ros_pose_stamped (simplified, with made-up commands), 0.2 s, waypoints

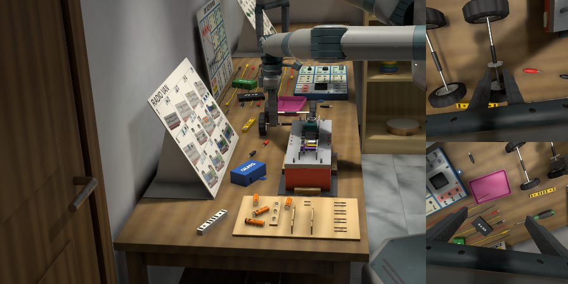R 489 -464 268, 0 0 -100, 82 58 0, 128. L 563 -205 50, 0 0 -100, 36 93 0, 26. Base. Camera 1076 1739 760, -14 -92 -36, -98 18 -6
right_pose: {position: {x: 0.4892, y: -0.4641, z: 0.2682}, orientation: {x: 0.460, y: 0.888, z: 0.000, w: 0.001}}
right_gripper: {position: 0.1280}
left_pose: {position: {x: 0.5631, y: -0.2047, z: 0.0498}, orientation: {x: -0.184, y: -0.983, z: -0.001, w: 0.000}}
left_gripper: {position: 0.0259}
base: {forward: 0.0000, left: 0.0000, turn_left: 0.000}

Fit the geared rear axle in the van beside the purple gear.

right_pose: {position: {x: 0.4891, y: -0.4641, z: 0.2681}, orientation: {x: 0.460, y: 0.888, z: 0.001, w: 0.001}}
left_pose: {position: {x: 0.5634, y: -0.2047, z: 0.0473}, orientation: {x: -0.183, y: -0.983, z: -0.001, w: 0.000}}
base: {forward: -0.0001, left: 0.0001, turn_left: 0.000}
